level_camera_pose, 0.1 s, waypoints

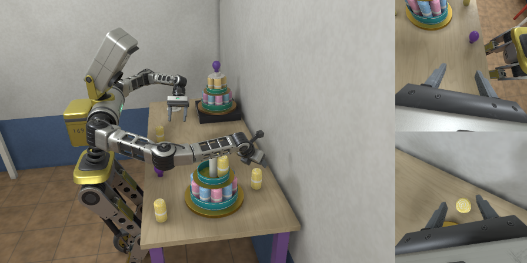R 222 761 1086, 43 77 47, 74 0 -67, 68. L -140 711 1429, -9 77 -64, -99 0 15, 68. Base. Camera 1707, -2 48 87, 100 5 0
R555690521543577547574500433068 L465678607491577436401500515068 B500500500

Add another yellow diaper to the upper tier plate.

R556694522543576548575500434068 L452682620483576438403500526068
